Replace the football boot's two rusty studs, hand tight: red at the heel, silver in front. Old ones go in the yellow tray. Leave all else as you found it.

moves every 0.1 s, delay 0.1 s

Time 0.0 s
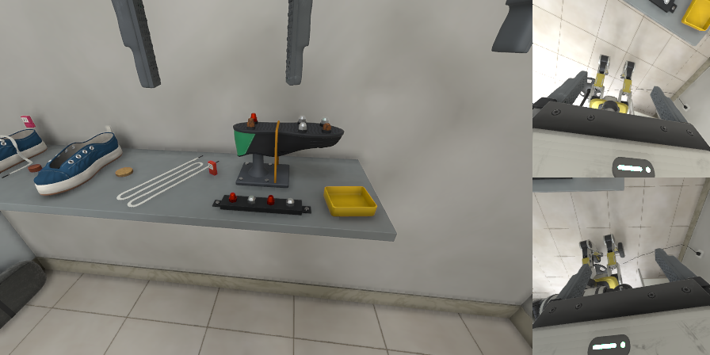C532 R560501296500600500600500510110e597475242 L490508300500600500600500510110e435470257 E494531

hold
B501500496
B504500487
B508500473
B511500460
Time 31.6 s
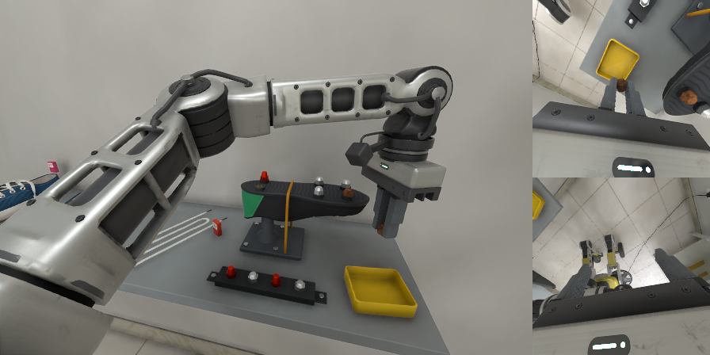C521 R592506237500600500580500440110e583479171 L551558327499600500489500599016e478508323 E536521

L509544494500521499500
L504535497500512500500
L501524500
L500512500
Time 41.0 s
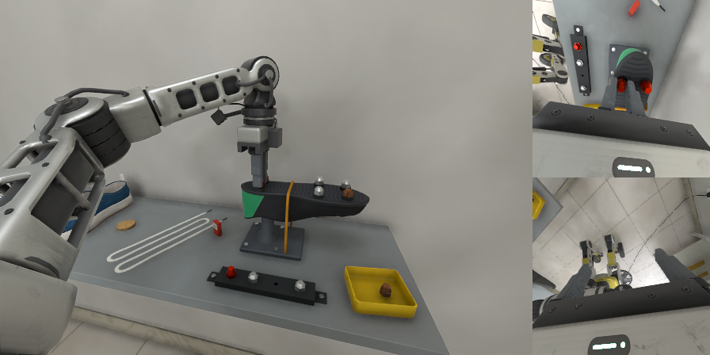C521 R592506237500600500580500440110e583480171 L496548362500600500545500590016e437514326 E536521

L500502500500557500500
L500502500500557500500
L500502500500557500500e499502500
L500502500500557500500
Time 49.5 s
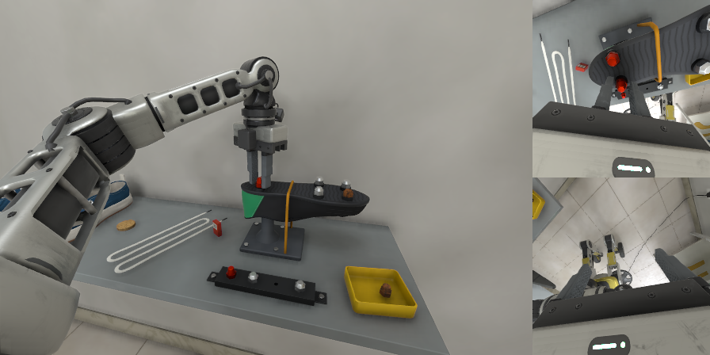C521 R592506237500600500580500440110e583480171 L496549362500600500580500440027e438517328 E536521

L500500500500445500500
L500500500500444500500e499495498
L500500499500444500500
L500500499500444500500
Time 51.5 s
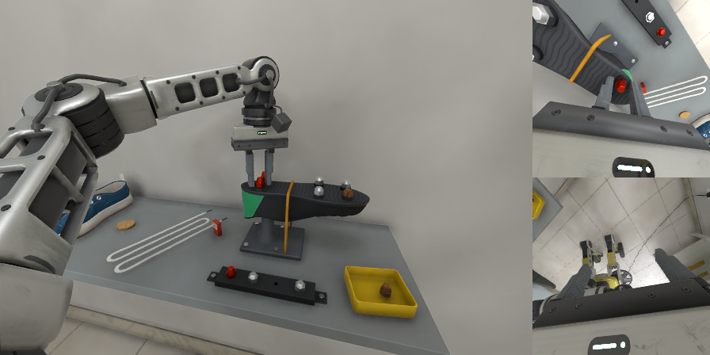C521 R592506237500600500580500440110e583480171 L496549362500600500407500464027e437510324 E536521

L500500500500445500500
L500500500500449500500
L500500500500455500500
L500500500500473500500
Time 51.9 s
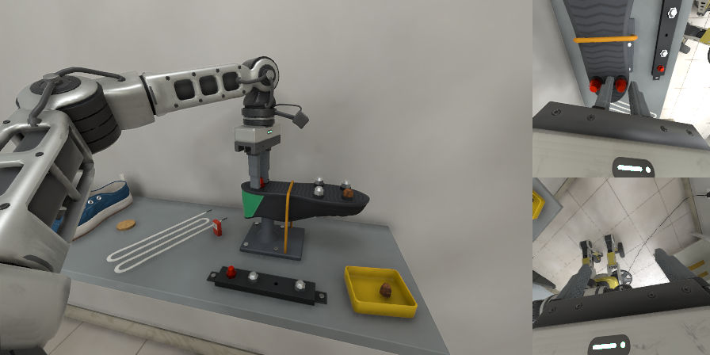C521 R592506237500600500580500440110e583479171 L496549362500600500460500408027e437508323 E536521

L500500500500490500500
hold
L500500500500500500473
hold
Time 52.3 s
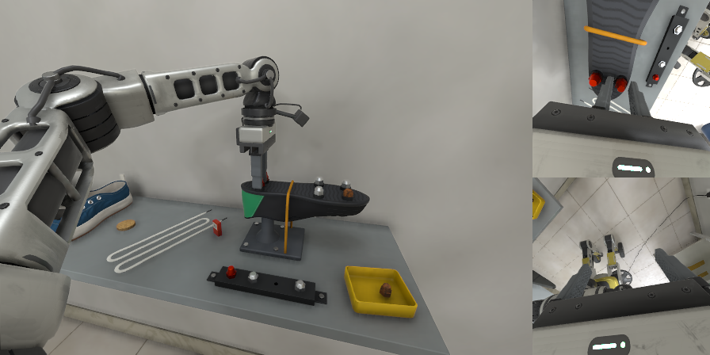C521 R592506237500600500580500440110e583479171 L496549362500600500476500403027e437507323 E536521

hold
hold
L500500500500504500500
L500500500500524500500
L500500500500544500500e500502501
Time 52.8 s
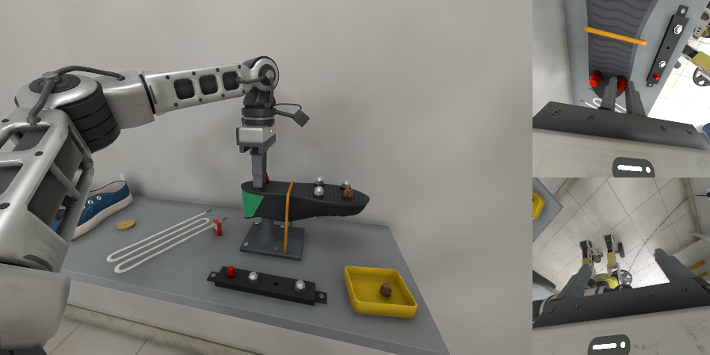C521 R592506237500600500580500440110e583479171 L496549362500600500473500404016e437507323 E536521

L500500499500553500500
L500500499500555500500
L500500499500556500500
L500500499500556500500e499503501
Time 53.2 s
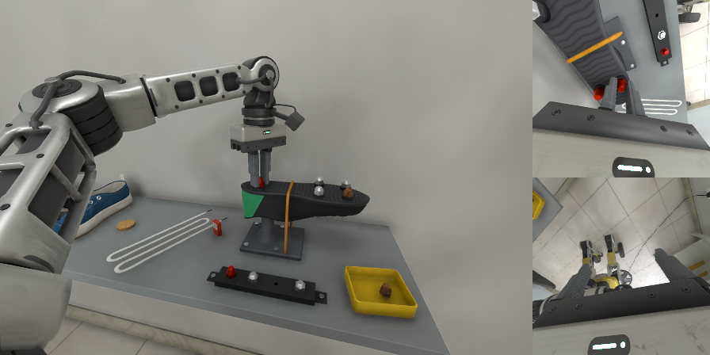C521 R592506237500600500580500440110e583479171 L496549362500600500416500446016e437509324 E536521

L500500499500556500500
L500500499500556500500
L500500499500556500500
L500500499500556500500
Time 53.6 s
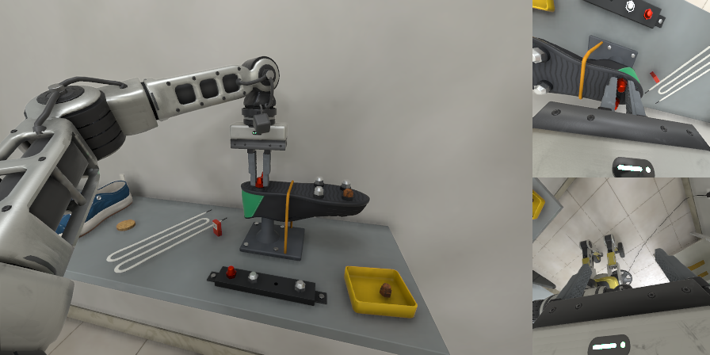C521 R592506237500600500580500440110e583479171 L496549362500600500403500526016e437511325 E536521

L500500499500556500500e500502501
L500500499500556500500
L500500499500556500500
L500500499500556500500
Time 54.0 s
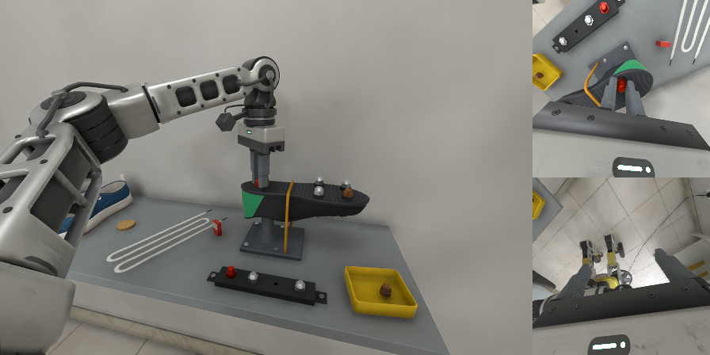C521 R592506237500600500580500440110e583479171 L496549362500600500454500589016e437512326 E536521

L500500499500556500500
L500500500500556500500e499502500
L500500500500556500500
L500500500500556500500
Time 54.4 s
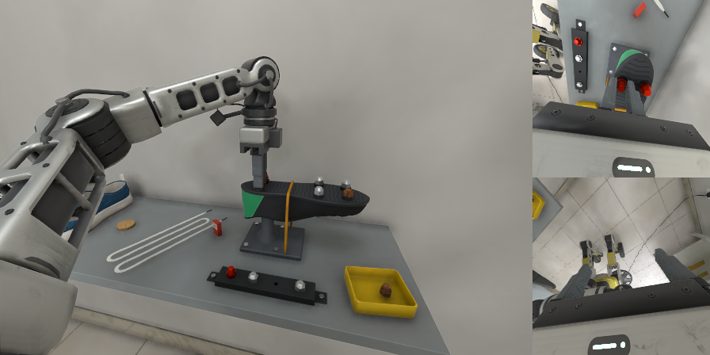C521 R592506237500600500580500440110e583480171 L496549362500600500525500597016e437514326 E536521

L500500500500556500500
L500500500500556500500
L500500500500556500500e500501500
L500500500500555500500
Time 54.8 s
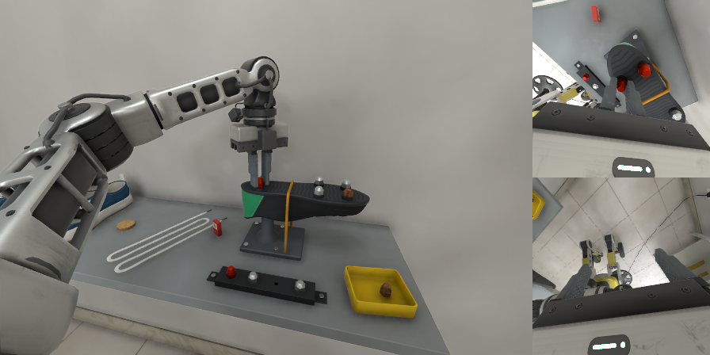C521 R592506237500600500580500440110e583479171 L496549362500600500593500537016e437516327 E536521

L500500500500555500500
L500500500500555500500
L500500500500552500500
L500500500500545500511e500500500
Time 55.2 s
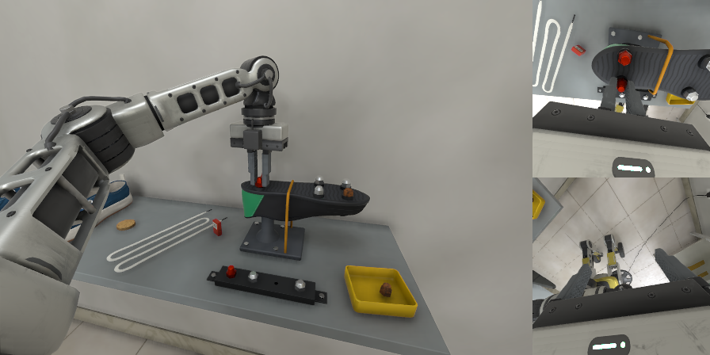C521 R592506237500600500580500440110e583479171 L496548362500600500590500457016e438517327 E536521

L500500500500527500500
L500500500500510500500
hold
hold
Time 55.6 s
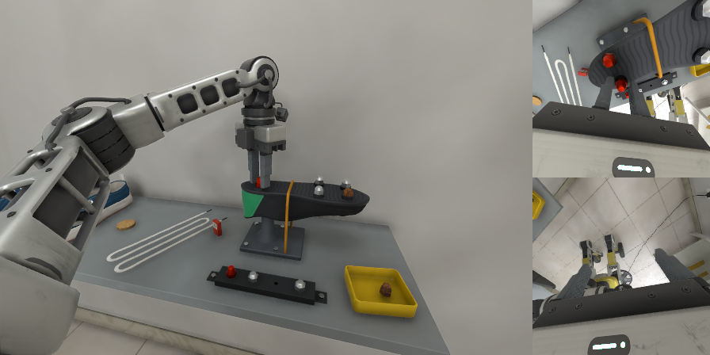C521 R592506237500600500580500440110e583479171 L496548362500600500564500423027e438517327 E536521

hold
L500500500500477500500
L500500500500454500500
L500500500500445500500
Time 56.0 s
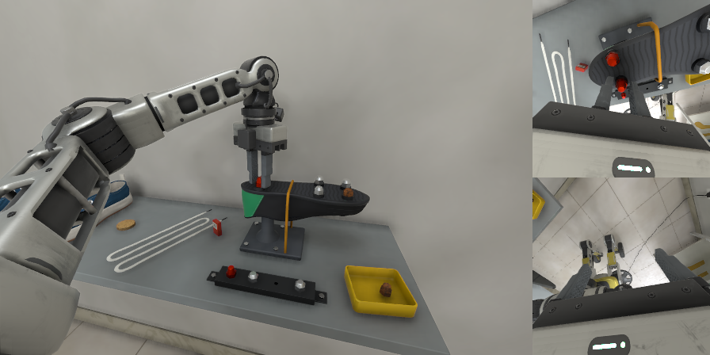C521 R592506237500600500580500440110e583479171 L496549362500600500580500440027e438517327 E536521

L500500500500444500500e499495498
L500500500500444500500
L500500499500444500500
L500500500500444500500
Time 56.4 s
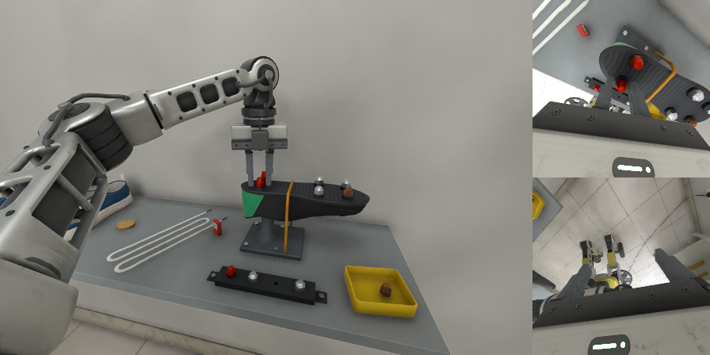C521 R592506237500600500580500440110e583479171 L496549362500600500598500518027e437516327 E536521

L500500500500444500500
L500500500500444500500e499494498
L500500500500445500500
L500500500500445500500
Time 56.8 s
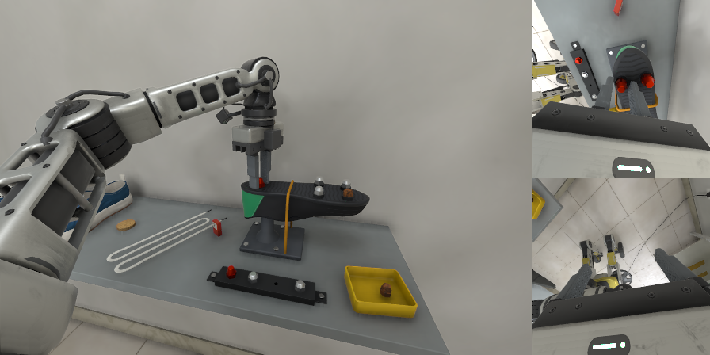C521 R592506237500600500580500440110e583480171 L496549362500600500553500585027e437515326 E536521

L500500500500444500500
L500500500500444500500
L500500500500444500500e499495497
L500500500501444500500
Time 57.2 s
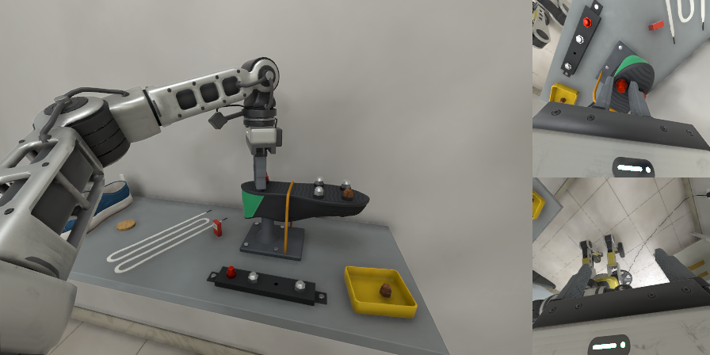C521 R592506237500600500580500440110e583480171 L496549362500600500473500596027e437514326 E536521

L500499500501444500500
L500500500500444500500
L500500500500444499500e500494498
L500500500500445500500
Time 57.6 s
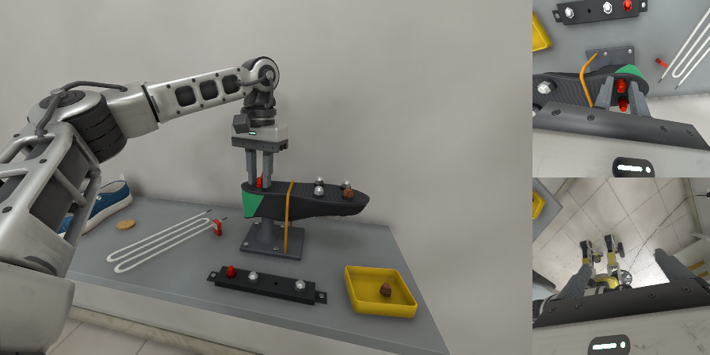C521 R592506237500600500580500440110e583479171 L496549362500600500410500544027e437512325 E536521

L500500500500445500500
L500500500500444500500
L500500500500444500500
L500500500500444500500e501493497
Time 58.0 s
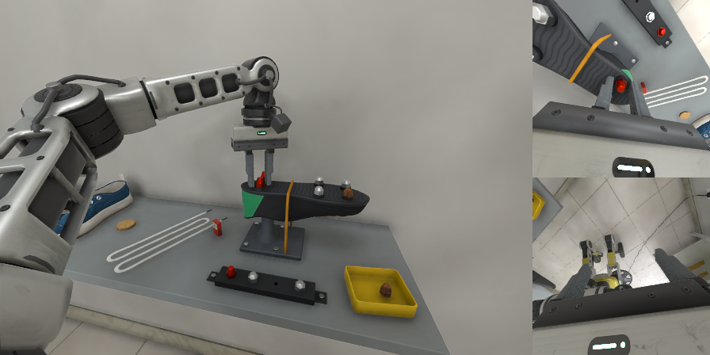C521 R592506237500600500580500440110e583479171 L496549362500600500407500464027e437510324 E536521

L501500500500445500500
L500500500500448500500
L500500500500455500500
L500500500500473500500
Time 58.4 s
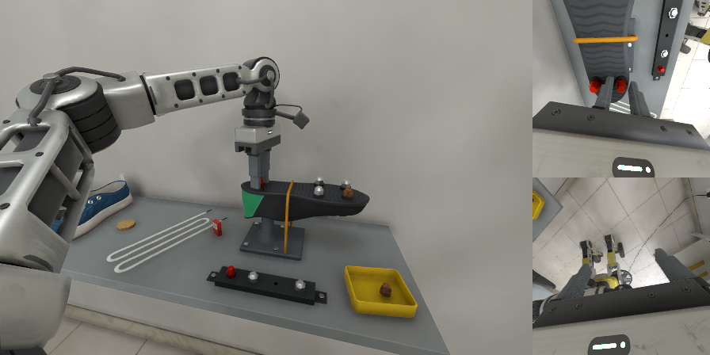C521 R592506237500600500580500440110e583479171 L496549362500600500460500408027e437508323 E536521

hold
L500500500500499500500
L500500500500500500486
hold
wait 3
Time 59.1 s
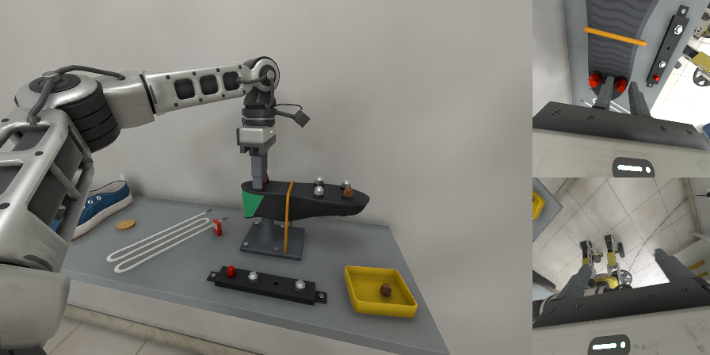C521 R592506237500600500580500440110e583479171 L496549362500600500475500403027e437507323 E536521

hold
L500500500500504500500
L500500500500523500496
L500500500500543500500
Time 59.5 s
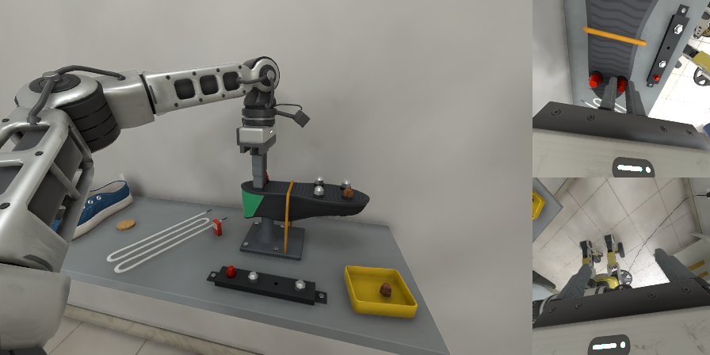C521 R592506237500600500580500440110e583479171 L496549362500600500473500404017e437507323 E536521

L500500500500552500500e499502501
L500500500500553500500
L500500500500554500500
L500500500500554500500
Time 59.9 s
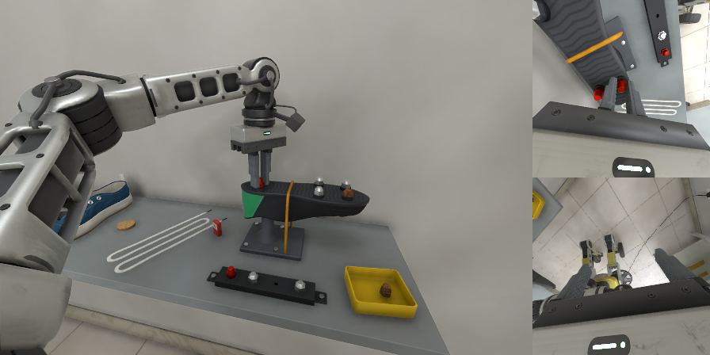C521 R592506237500600500580500440110e583480171 L496549362500600500417500444017e437509324 E536521

L500500500500554500500
L500500500500554500500
L500500500500554500500e500502501
L500500500500555500500
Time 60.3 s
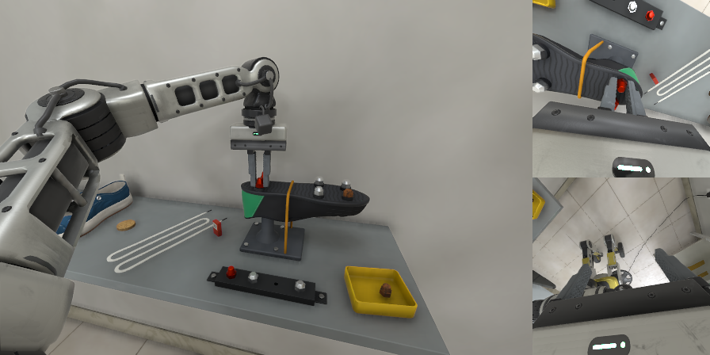C521 R592506237500600500580500440110e583480171 L496549362500600500402500521017e437512325 E536521

L500500500500555500500
L500500500500554500500
L500500500500554500500e501502501
L500500500500554500500
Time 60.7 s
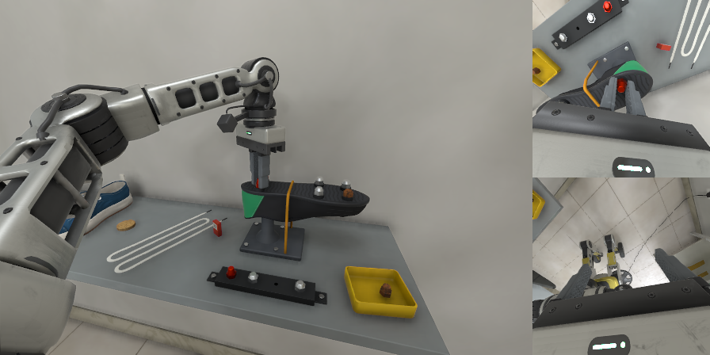C521 R592506237500600500580500440110e583480171 L496549362500600500448500586017e437513326 E536521

L500500500500554500500
L500500500500554500500
L500500500500554500500
L500500500500554500500e500501500
